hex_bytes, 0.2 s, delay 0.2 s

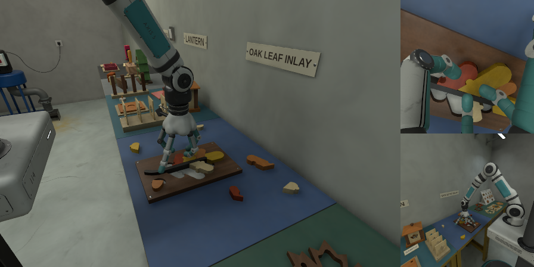R -67 397 596, -2 100 2, 99 2 -11, 36, tips 0 -27 133, 112 -36 129, 15 21 133, -15 21 133, -109 -35 133. Base. Camera 439, 0 48 88, 100 1 0

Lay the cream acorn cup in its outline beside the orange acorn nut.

A768197F17F47FAA3AD348007F07FA7EA8058108018017EF7FF8077EF80C7FC80C800800800
